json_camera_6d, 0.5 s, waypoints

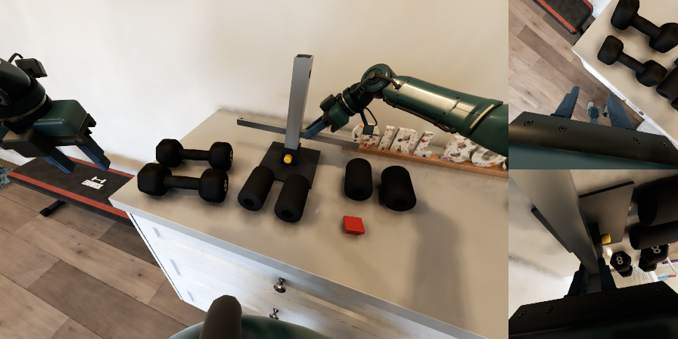R 160 -110 613, -60 43 68, -37 61 -70, 20. L -305 -10 374, -3 55 83, 99 -8 9, 51. Base. Head -7 40. Camera 442, 0 -77 -64
{"right": {"position": [0.160, -0.110, 0.613], "rotation": [0.714, 0.669, 0.207, -0.366, 0.608, -0.704], "gripper": 0.020}, "left": {"position": [-0.305, -0.010, 0.374], "rotation": [-0.113, -0.828, 0.549, 0.993, -0.078, 0.086], "gripper": 0.051}, "base": [0.000, 0.000, 0.000], "head": [-0.120, 0.699]}

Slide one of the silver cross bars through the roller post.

{"right": {"position": [0.160, -0.110, 0.613], "rotation": [0.714, 0.669, 0.206, -0.366, 0.608, -0.704], "gripper": 0.034}, "left": {"position": [-0.305, -0.010, 0.374], "rotation": [-0.113, -0.828, 0.549, 0.993, -0.078, 0.086], "gripper": 0.051}, "base": [0.000, 0.000, 0.000], "head": [-0.121, 0.699]}
